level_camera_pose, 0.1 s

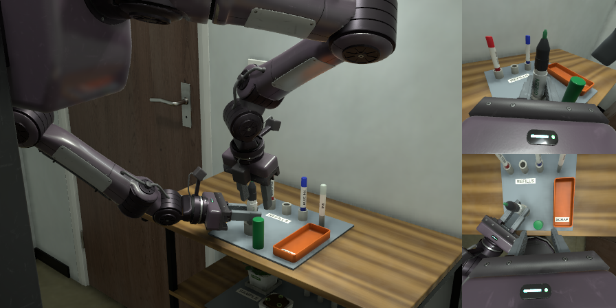R 47 503 1087, 14 95 29, 80 7 -59, 50. L 47 581 1176, 96 18 20, 20 1 -98, 23. Base. Camera 639, 0 34 94, 100 1 0
R512626522514595529580507441050 L512645544596518520520501402023 B500500500

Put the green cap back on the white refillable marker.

R512629521512594533589504454050 L512645544596518520520500402000
